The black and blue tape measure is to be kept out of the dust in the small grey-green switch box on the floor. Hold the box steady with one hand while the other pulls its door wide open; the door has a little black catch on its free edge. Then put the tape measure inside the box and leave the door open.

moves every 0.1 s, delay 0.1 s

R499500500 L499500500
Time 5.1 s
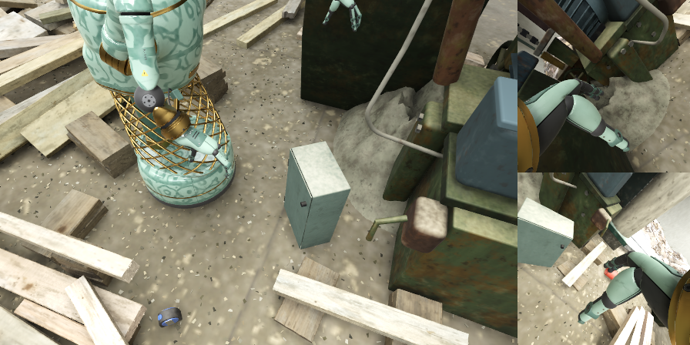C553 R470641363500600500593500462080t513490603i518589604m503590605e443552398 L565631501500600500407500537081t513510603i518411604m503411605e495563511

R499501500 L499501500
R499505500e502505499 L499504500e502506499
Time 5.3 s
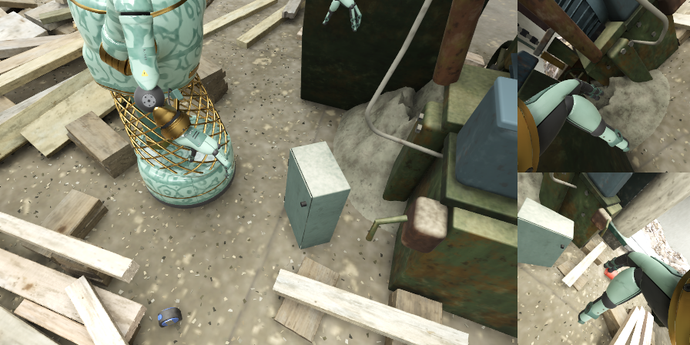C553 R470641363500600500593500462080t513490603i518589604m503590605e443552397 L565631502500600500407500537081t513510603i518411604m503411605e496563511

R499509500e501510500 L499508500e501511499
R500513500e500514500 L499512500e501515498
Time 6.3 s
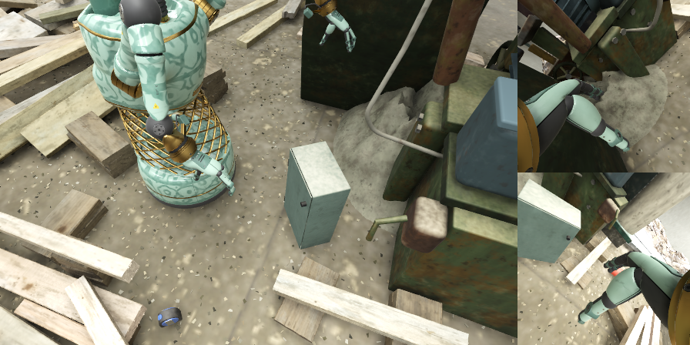C553 R470660363500600500593500462080t513490603i518589604m503590605e444570397 L565650501500600500407500538081t513510603i518411604m503411605e496580511

R499519500e501520499 L499519500e501521499
R499520500e502521499 L499519500e502521499
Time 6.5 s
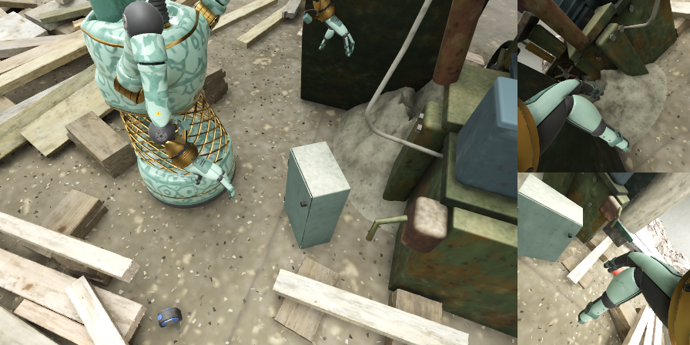C553 R470665363500600500593500462080t513490603i518589604m503590605e444574396 L565655501500600500407500538081t513510603i518411604m503411605e496585511

R500520500e501521499 L499519500e501521499
R500521500e501521499 L499520500e502522499
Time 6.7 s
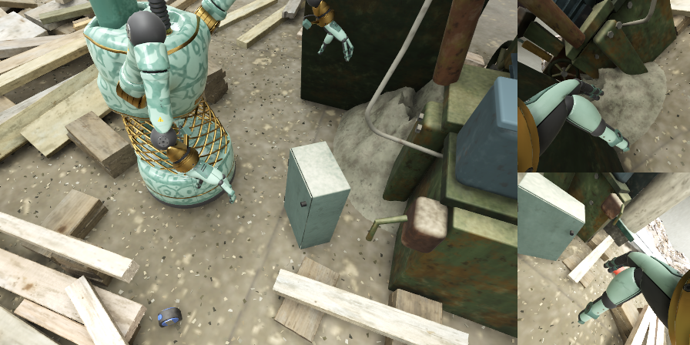C553 R470670363500600500593500462080t513490603i518589604m503590605e444579396 L565659501500600500407500538081t513510603i518411604m503411605e496589511

R499520500e501521500 L499519500e501522499
R499520500e501521500 L499520500e502522499
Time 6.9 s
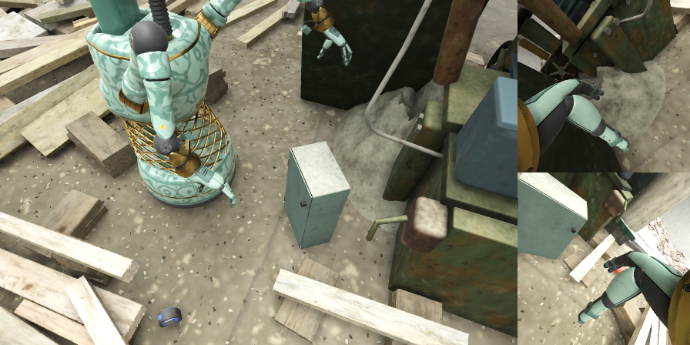C553 R470674363500600500593500462080t513490603i518589604m503590605e444583396 L565664501500600500407500538081t513510603i518411604m503411605e496593511

R499520500e501521500 L500520500e502522499
R500521500e502521499 L500520500e502522499
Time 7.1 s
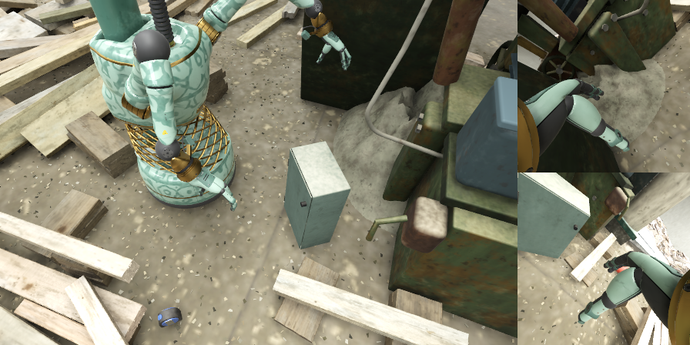C553 R470679363500600500593500462080t513490603i518589604m503590605e444588396 L565668501500600500407500538081t513510603i518411604m503411605e496598511

R500520500e501521499 L499519500e501521499
R499518500e500520500 L499518500e501520499
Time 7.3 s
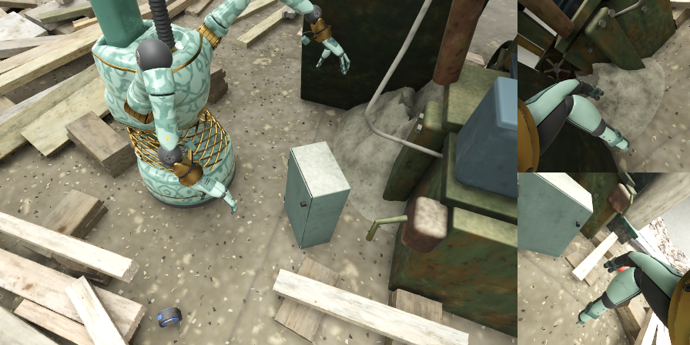C553 R471683363500600500593500462080t513490603i518589604m503590605e444592396 L565673501500600500407500537081t513510603i518411604m503411605e496603511

R499519500e501520500 L499519500e501521499
R499521500e502521499 L499520500e501521499
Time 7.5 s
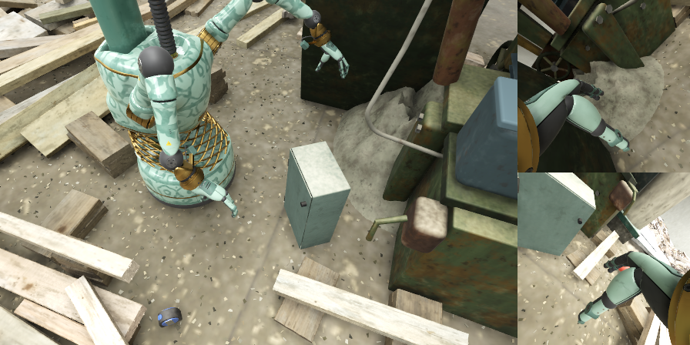C553 R470687363500600500593500462080t513490603i518589604m503590605e444597396 L565677501500600500407500537081t513510603i518411604m503411605e496607511

R500521500e501521499 L499520500e502521499
R500519500e500520500 L499519500e501521499
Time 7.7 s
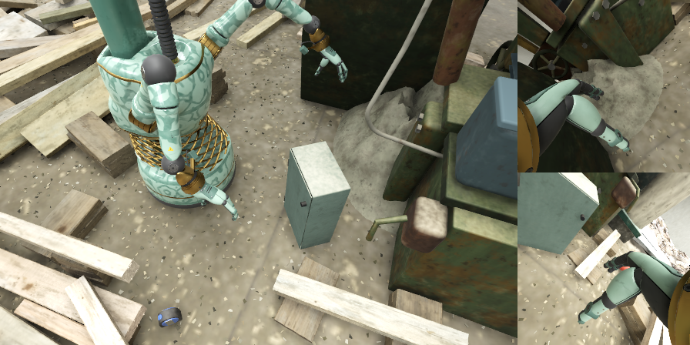C553 R470692363500600500593500462080t513490603i518589604m503590605e444601396 L565682501500600500407500538081t513510603i518411604m503411605e496611511

R499518500e500520501 L499519500e501521499
R499519500e501520500 L500519500e501521499
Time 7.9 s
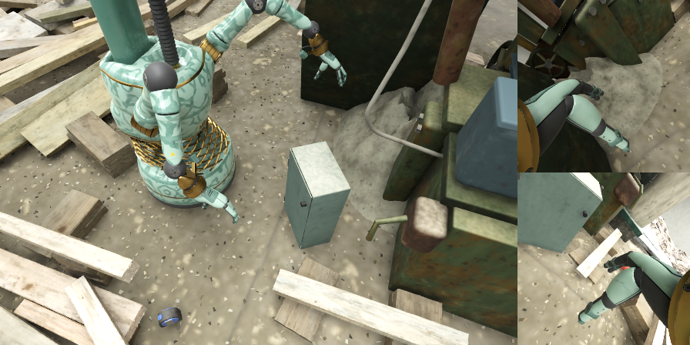C553 R470696363500600500593500462080t513490603i518589604m503590605e444606396 L565686501500600500407500537081t513510603i518411604m503411605e496616511

R500520500e501520499 L500519500e501521499
R500521500e501521499 L499520500e501521499
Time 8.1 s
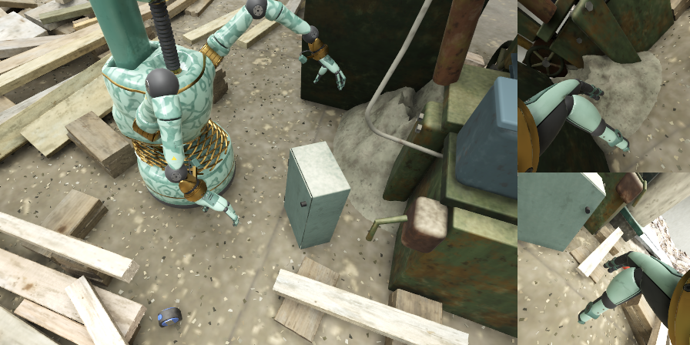C553 R470701363500600500593500462080t513490603i518589604m503590605e444610397 L565691501500600500407500537081t513510603i518411604m503411605e496620511

R499521500e501521499 L499520500e501521499
R499519500e501520500 L499518500e501521499
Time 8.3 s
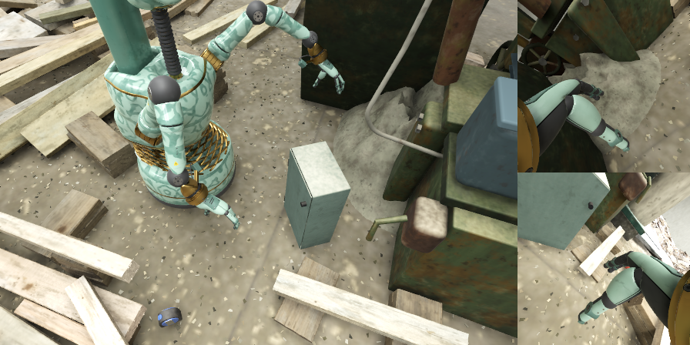C553 R470705363500600500593500462080t513490603i518589604m503590605e444614396 L565695501500600500407500538081t513510603i518411604m503411605e496625511

R500515500e498518503 L499515500e500519498
R500511500e497515504 L500511500e500516497
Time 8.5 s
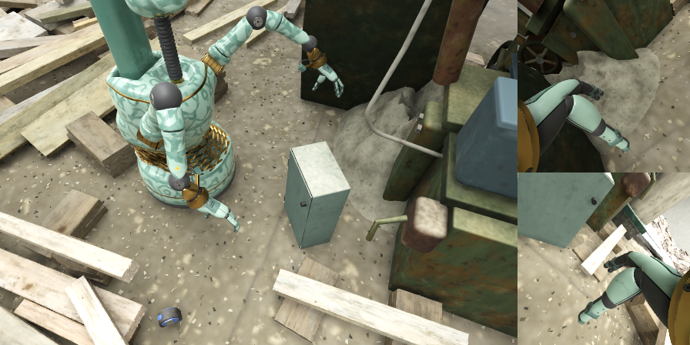C553 R470709363500600500593500462080t513490603i518589604m503590605e444619396 L565699501500600500407500537081t513510603i518411604m503411605e496629511

R499507500e499509502 L500507500e500511498
R499503500e501504500
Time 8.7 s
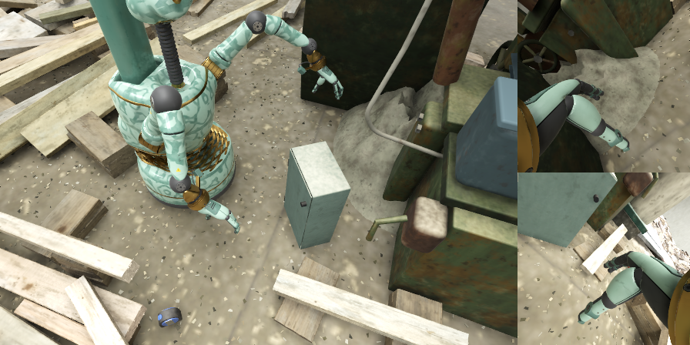C553 R470711363500600500593500462080t513490603i518589604m503590605e443622397 L565701501500600500407500538081t513510603i518411604m503411605e496633511

Re502501499
hold
hold
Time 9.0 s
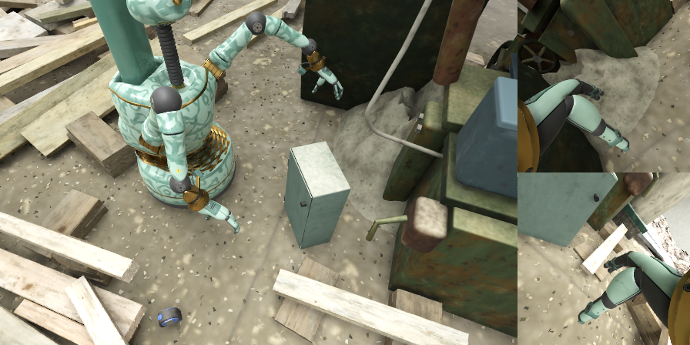C553 R470712363500600500593500462080t513490603i518589604m503590605e443623398 L565701502500600500407500537081t513510603i518411604m503411605e496634511

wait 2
Lt515493502i501494498m500497500
Lt540468497i502483491m500486497
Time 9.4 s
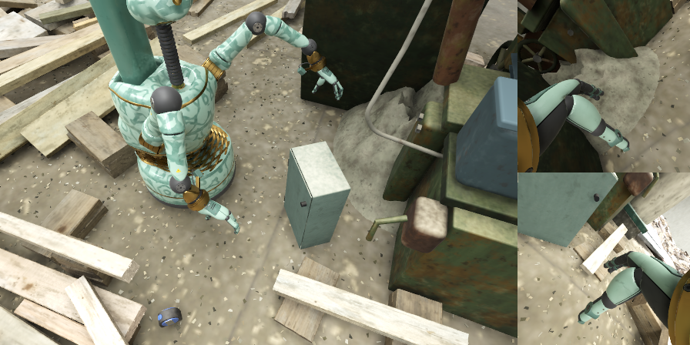C553 R470712363500600500593500462080t513490603i518589604m503590605e443623398 L565702501500600500407500537081t513510603i518411604m503411605e496634511

Lt550441483i503476485m500477493
Lt534424466i504474479m500471487
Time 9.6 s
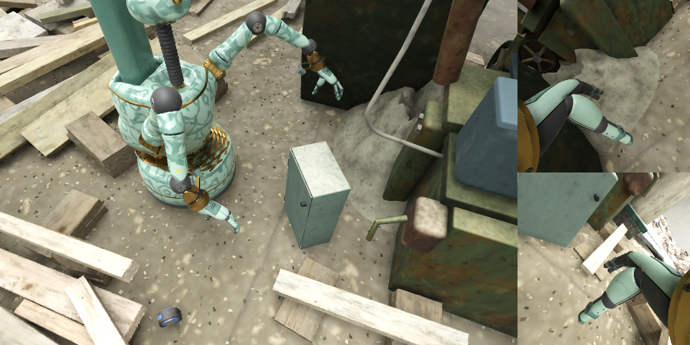C553 R470712363500600500593500462080t513490603i518589604m503590605e443623398 L565702501500600500407500537081t528503605i519406602m503406605e496634511

Lt499428461m500477487
Li502490490m500483487
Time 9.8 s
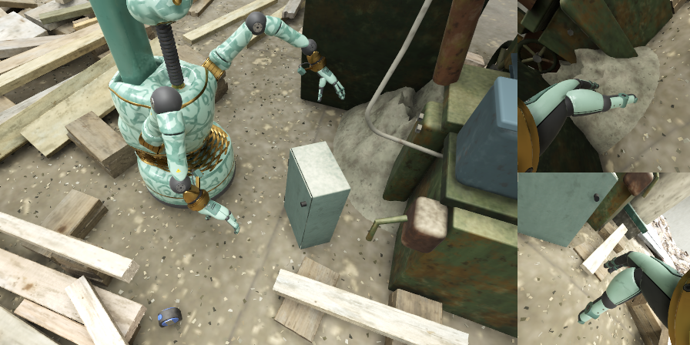C553 R470712363500600500593500462080t513490603i518589604m503590605e443623398 L565702501500600500407500537059t565461591i520390592m503389599e496634511

hold
Lt491491494i500497496m500495495
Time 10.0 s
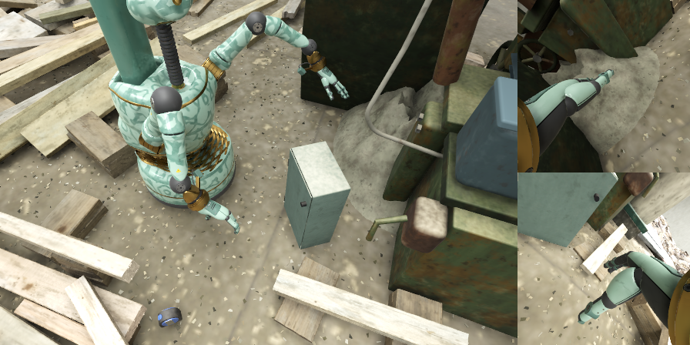C553 R470712363500600500593500462080t513490603i518589604m503590605e443623398 L565702501500600500407500537030t557422568i522383585m503376591e496634511

Lt495496498
Ri499500500m500494500 Li500498497
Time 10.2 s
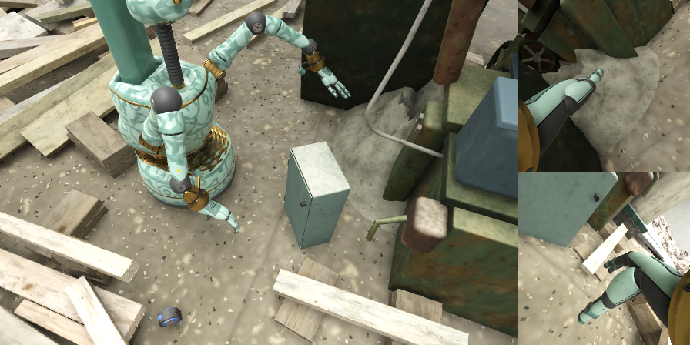C553 R470712363500600500593500462080t513490603i518589604m503590605e443623398 L565702501500600500407500537025t549415563i522381584m503372587e496634511

Ri497500500m500472495
Ri496500500m501453477
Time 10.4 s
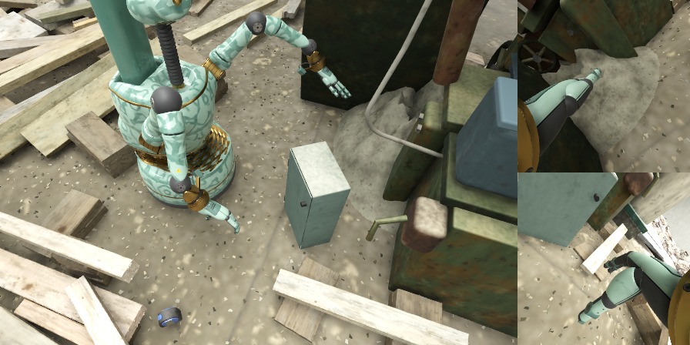C553 R470712363500600500593500462080t513490603i518589604m503589605e443623398 L565702501500600500407500537024t547413563i522382584m503371586e496634511

Ri496500500m502455463 Lm500500499
Rm502474466 Lt501500500
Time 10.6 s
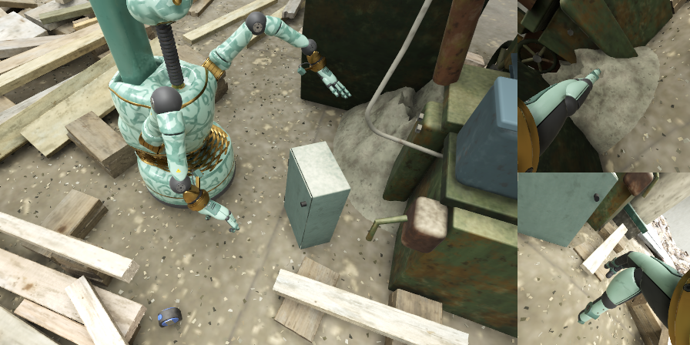C553 R470712363500600500593500462074t513490603i515589604m503563600e443623398 L565702501500600500407500537024t547413563i522382584m503371586e496634511

Lm501500500
Rm500498492
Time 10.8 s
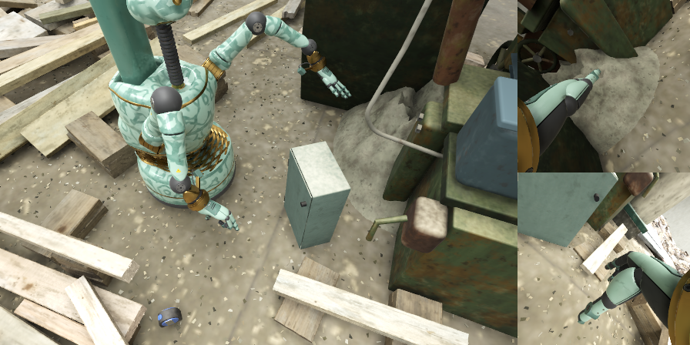C553 R470712363500600500593500462061t513490603i513588604m505538573e443623398 L565702501500600500407500537023t547413563i522382584m503371586e496634511

Rm500499495
L498499498t499500500
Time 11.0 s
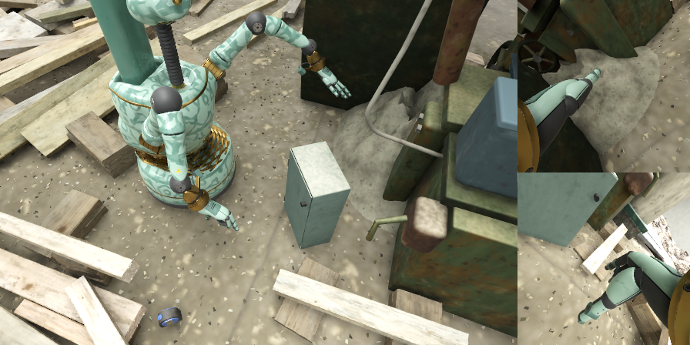C553 R470712363500600500593500462060t513489603i513588604m505537566e443623398 L565702501500600500407500537024t547413562i522382584m504371585e496634511

Rm500500497 L495498489500502499500
L492496477499504499500
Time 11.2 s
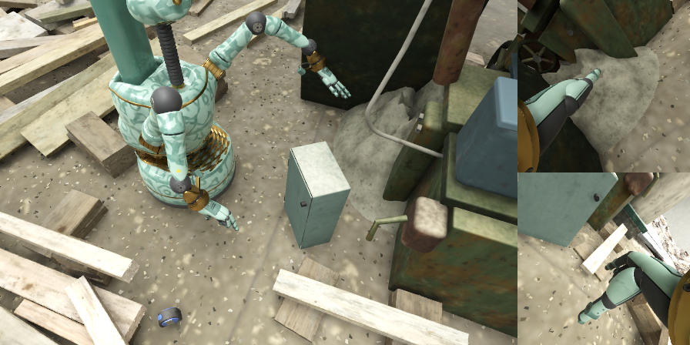C553 R470712363500600500593500462060t513489603i513588604m505536564e443623398 L565702501500600500407500538024t547413562i522382584m504371586e495633510

L488494465499506499500
L485493456499508498500
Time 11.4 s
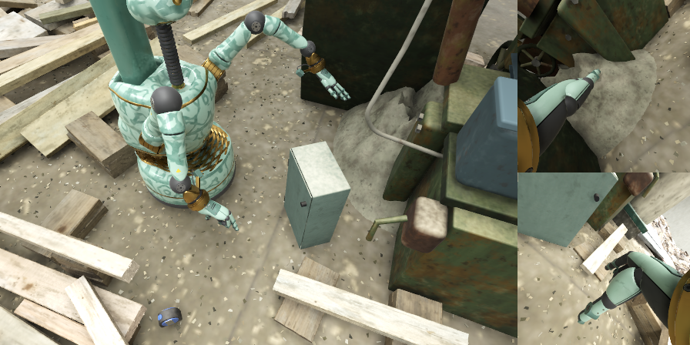C553 R470712363500600500593500462060t513489603i513588604m505537562e443623398 L563701496501600499408501540024t546413562i522382584m504371586e494632509

L483493453498509498500
L483492452498509498500
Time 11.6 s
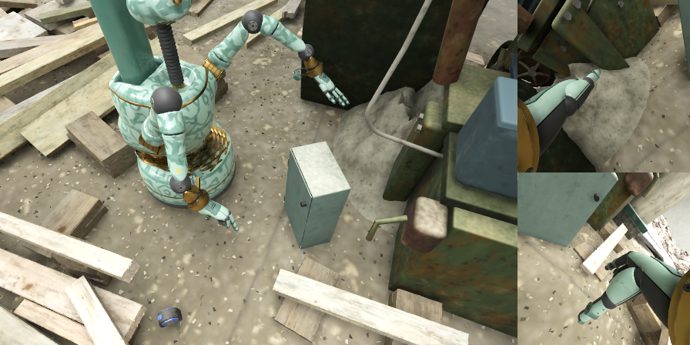C553 R470712363500600500593500462060t513489603i513588604m505537562e443623398 L560699487502600499411502546024t546413562i522382584m504371586e492630506

L483492451498508498500
L483493451498508499500
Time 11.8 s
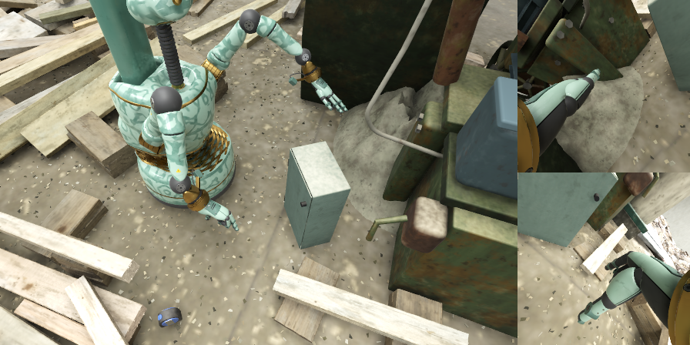C553 R470712363500600500593500462060t513489603i513588604m505537562e443623398 L556698476504600498414504552024t546413562i522382584m504371586e490628502

L483493452498509499500
L483493452498509498500
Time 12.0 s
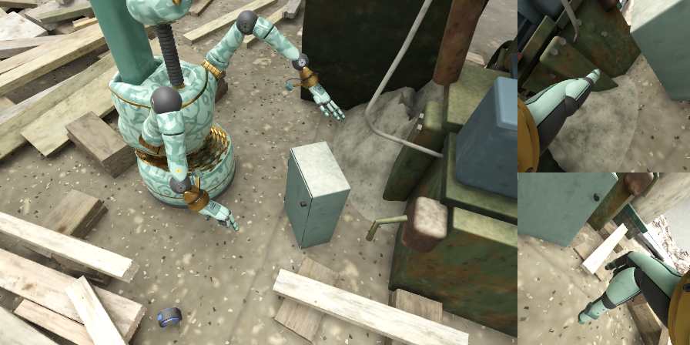C553 R470712363500600500593500462060t513489603i513588604m505537562e443623398 L552696462505600496419506558024t546413562i522381584m504371586e488626495

L483492452498509498500
L484492451498509498500
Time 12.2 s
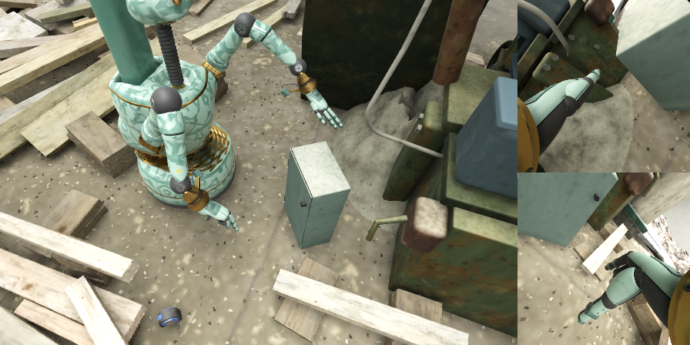C553 R470712363500600500593500462060t513489603i513588604m505537562e443623398 L549694454506600495422507562024t546413562i522381584m504371586e487626492

L484493451497509498500
L484493452497509499500
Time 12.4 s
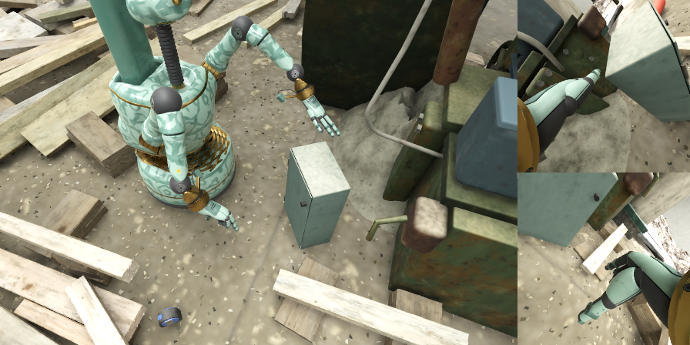C553 R470712363500600500593500462060t513489603i513588604m505537562e443623398 L546693443507600494427509567024t546413562i522381584m504371586e485626486

L484492454498508499500
L485493458498507498500e492509474
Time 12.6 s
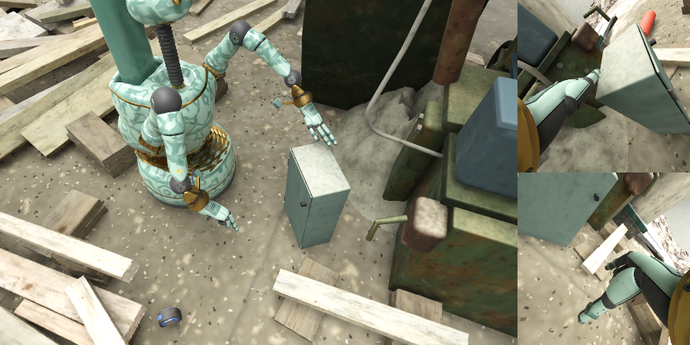C553 R470712363500600500593500462060t513489603i513588604m505537562e443623398 L542691431507599492431511572024t546413562i522381584m504371586e484627481

L488495467498506498500
L492496478498505499500
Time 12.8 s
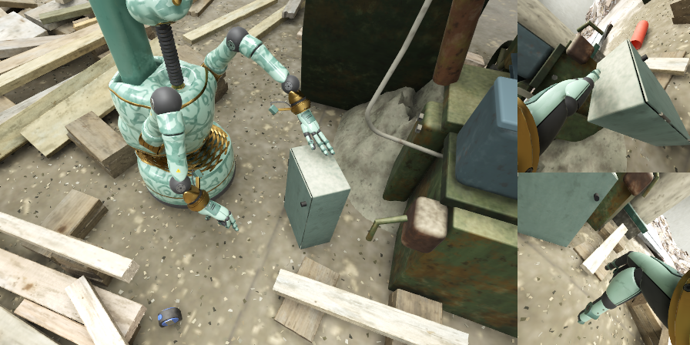C553 R470712363500600500593500462060t513489603i513588604m505537562e443623398 L539690422508599491436512575024t546413562i522381584m504371586e481629475

L496498489
hold
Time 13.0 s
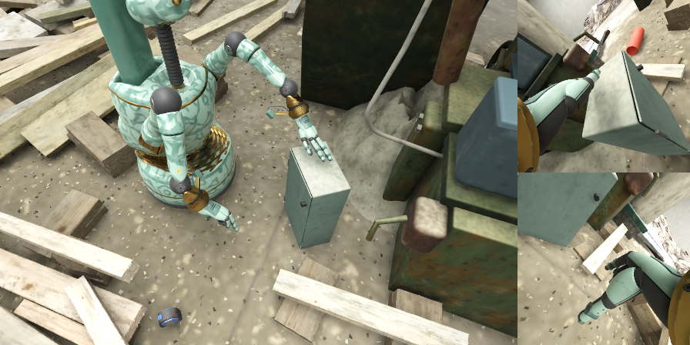C553 R470712363500600500593500462060t513489603i513588604m505537562e443623398 L537689416509599490439514578024t546413562i522381584m504371586e481630473

hold
hold
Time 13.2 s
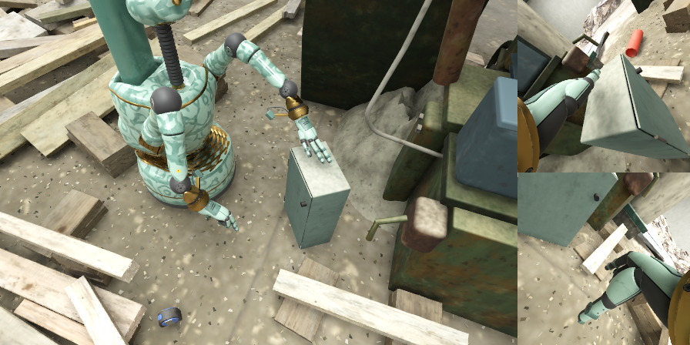C553 R470712363500600500593500462060t513489603i513588604m505537562e443623398 L537689415509599489439514578024t546413562i522381584m504371586e481631472

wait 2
L500499501i500499499
hold
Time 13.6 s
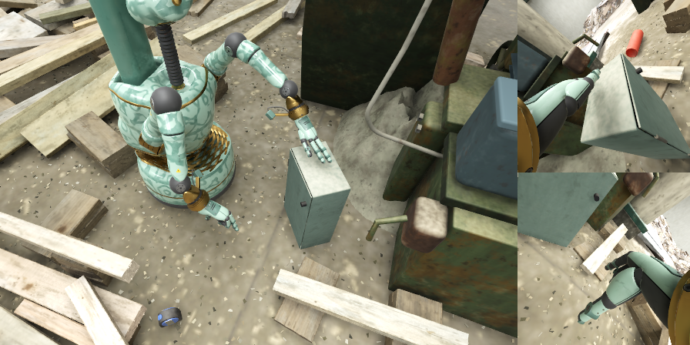C553 R470712363500600500593500462060t513489603i513588604m505537562e443623398 L537689415509599489439514578024t546413562i522381583m504371586e481631472

Li500498498
L500500501
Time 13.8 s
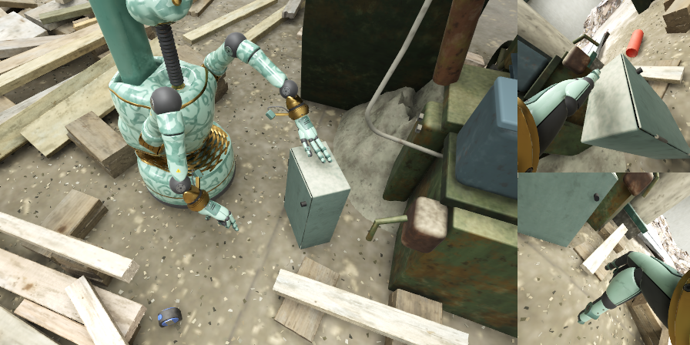C553 R470712363500600500593500462060t513489603i513588604m505537562e443623398 L537689415509599489439514578025t546413562i522380583m504371586e481631472

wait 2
R502500501500500499500
R508500501500500497500
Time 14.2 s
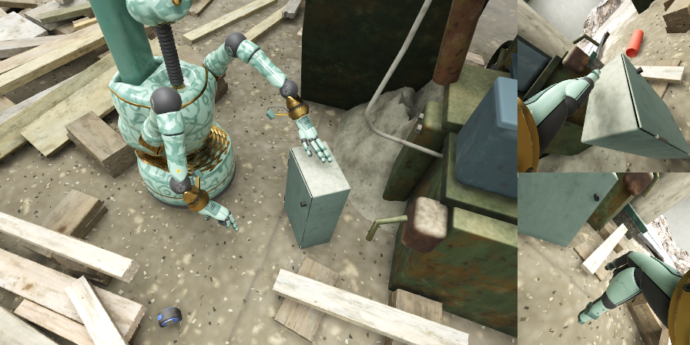C553 R470712363500600500593500462060t513489603i513588604m505537562e443623398 L537689415509599489439514578025t546413562i522379582m504371586e481631472

R515499501500500495500e502503495
R523498502500500492500e502503492
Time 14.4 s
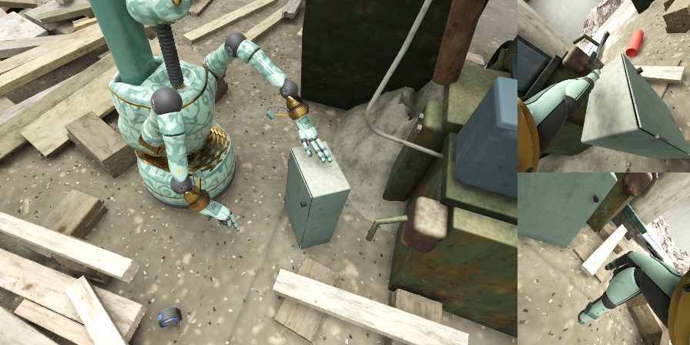C553 R472712363502600500593498462060t513489603i513588604m505537562e443623398 L537689415509599489439514578025t546413562i522379582m504371586e481631472

R530498503500500489500e503505491
R535497504501501487500e504507490
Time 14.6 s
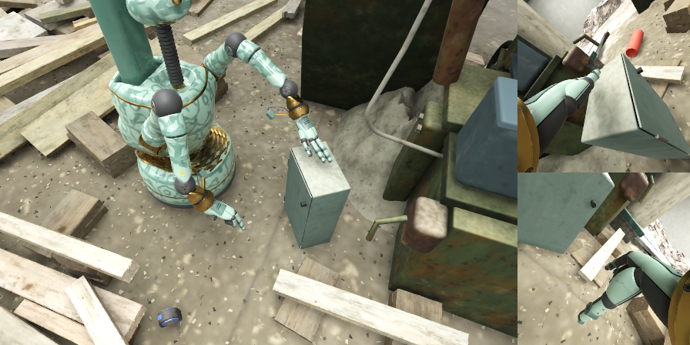C553 R477712364508600501592493462060t513489603i513588604m505537562e443624396 L537689415509599489439514578025t546413562i522379582m504371586e481630472

R540494505501503485500e504507489
R543491506502505483500e505508487
